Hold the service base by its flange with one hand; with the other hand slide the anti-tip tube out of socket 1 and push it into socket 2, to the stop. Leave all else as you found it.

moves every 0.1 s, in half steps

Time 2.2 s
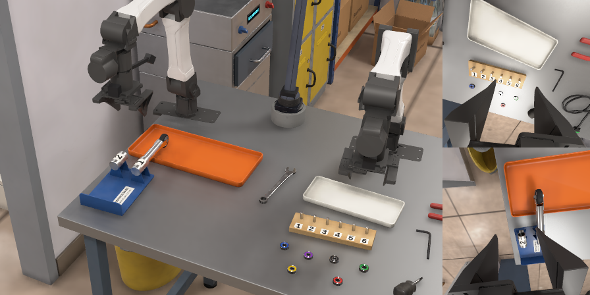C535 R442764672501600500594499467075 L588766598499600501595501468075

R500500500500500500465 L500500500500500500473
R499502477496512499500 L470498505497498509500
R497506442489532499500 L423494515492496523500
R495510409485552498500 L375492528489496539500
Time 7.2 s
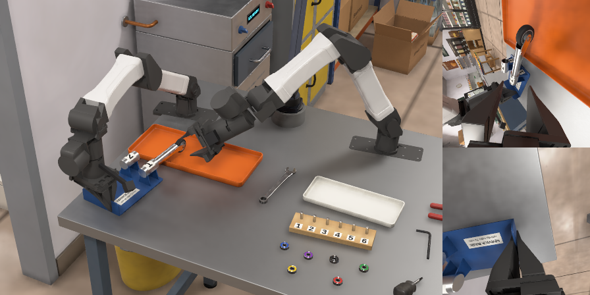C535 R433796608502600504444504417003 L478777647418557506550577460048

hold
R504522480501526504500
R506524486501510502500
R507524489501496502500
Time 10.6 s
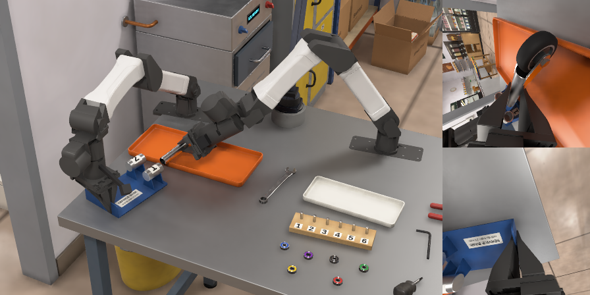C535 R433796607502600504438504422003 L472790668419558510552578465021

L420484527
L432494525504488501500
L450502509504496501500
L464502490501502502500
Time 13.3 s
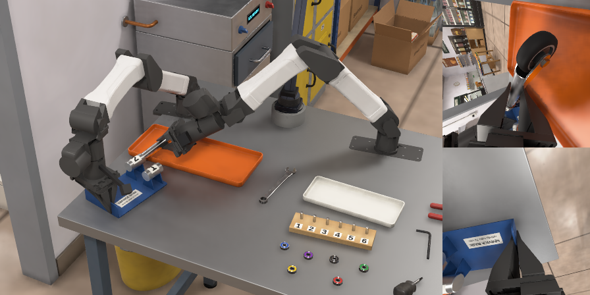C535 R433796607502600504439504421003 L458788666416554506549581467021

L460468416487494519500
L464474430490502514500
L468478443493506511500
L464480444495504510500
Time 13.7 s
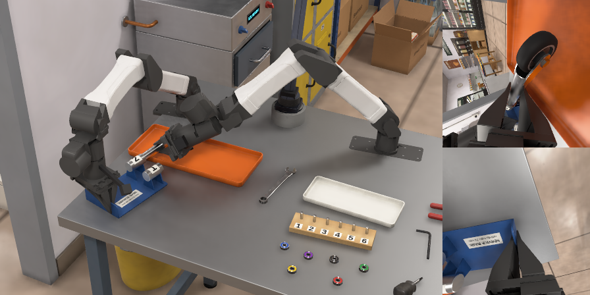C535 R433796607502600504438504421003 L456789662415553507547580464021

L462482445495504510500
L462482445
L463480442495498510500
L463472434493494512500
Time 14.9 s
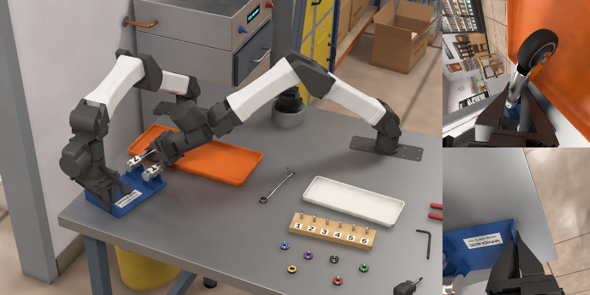C535 R433796606501600503439503421003 L451789656416553510546581462025

R500500500500500500500 L504504505501502498500
hold
hold
R500496500500500500500 L509506501
R497472490492502507500 L525482499498502501500
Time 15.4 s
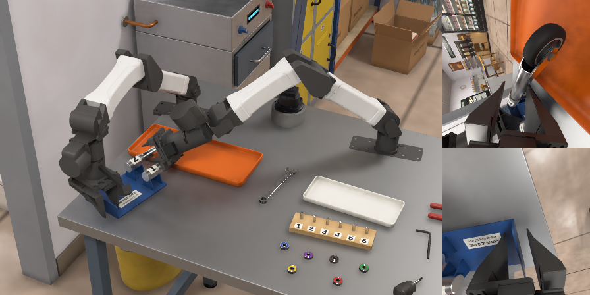C535 R433796606501600503439503421040 L450788656415551510544581462042

R492444481481504514500 L544454495497504503516
R493422483478504517500 L565434495
R495404491477504520500 L580408494497504503500
R498390492477504520500 L586390493498504501500
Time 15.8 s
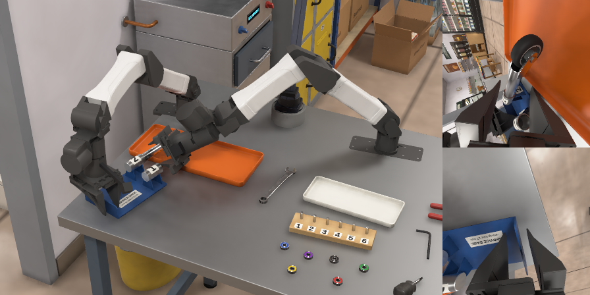C535 R432792606498600499438498422040 L457787656417554511547580462058

R500384494477502520500 L589394496501502496500
R502380499480502517500 L584404499
R505382503484502515500 L574416502
R503398503487502512500 L552420501501504498500
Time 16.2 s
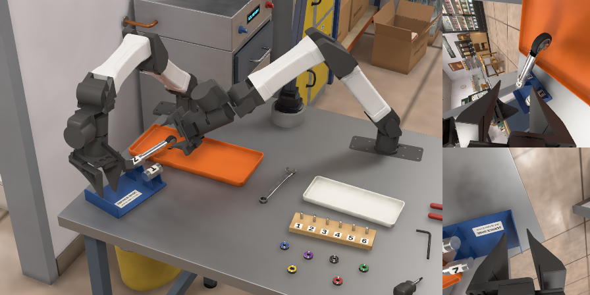C535 R433780606492599491438488423040 L466772654416553510546580462058

R504410499487502512500 L533418498499504502500
R504430501 L520432498497504505500
R505450503494500506500
L508458500499502504500
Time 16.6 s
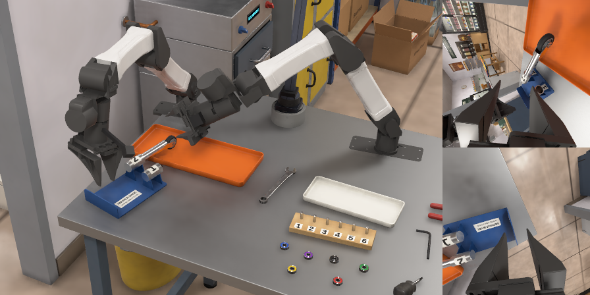C535 R432773606489599487438483423040 L469766654416553510545580461058

hold
hold
hold
hold
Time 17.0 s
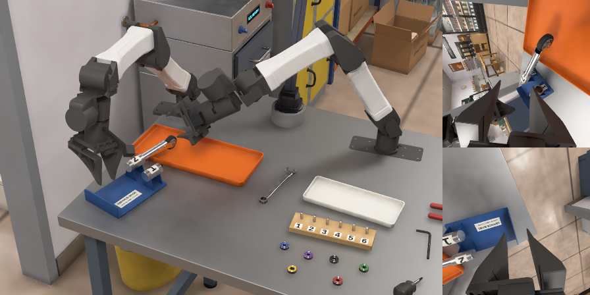C535 R433772606489599488438484423040 L469766654416553510546580462058

hold
hold
hold
hold
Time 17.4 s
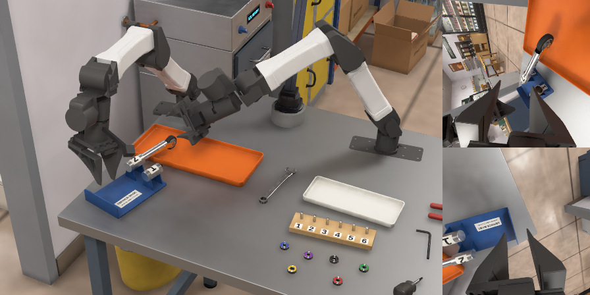C535 R433772606489599488438484423040 L469766654416553510546580462058

hold
hold
hold
hold
hold
hold
hold
hold
hold
hold
hold
hold
hold
hold
hold
hold
hold
hold
hold
hold
hold
hold
hold
hold
hold
hold
hold
hold
hold
hold
hold
hold
hold
hold
hold
hold
hold
hold
hold
hold
hold
hold
hold
hold
hold
hold
hold
hold
hold
hold
hold
hold
hold
hold
hold
R502472499
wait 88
done
